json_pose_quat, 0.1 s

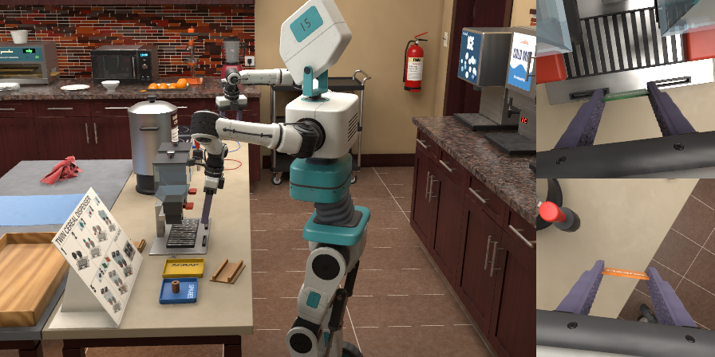R 546 -367 1064, 14 -15 -98, -74 -67 0, 63. L 436 157 881, 19 6 -98, 35 -94 1, 63. Base. Camera -427 1995 1713, 30 -90 -32, -95 -32 0
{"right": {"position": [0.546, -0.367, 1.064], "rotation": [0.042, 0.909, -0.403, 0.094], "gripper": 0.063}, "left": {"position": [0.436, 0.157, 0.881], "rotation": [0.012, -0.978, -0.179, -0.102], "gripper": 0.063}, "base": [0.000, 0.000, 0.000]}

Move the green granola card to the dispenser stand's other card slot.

{"right": {"position": [0.546, -0.367, 1.065], "rotation": [0.042, 0.909, -0.403, 0.095], "gripper": 0.057}, "left": {"position": [0.420, 0.200, 0.872], "rotation": [0.015, -0.978, -0.180, -0.101], "gripper": 0.057}}
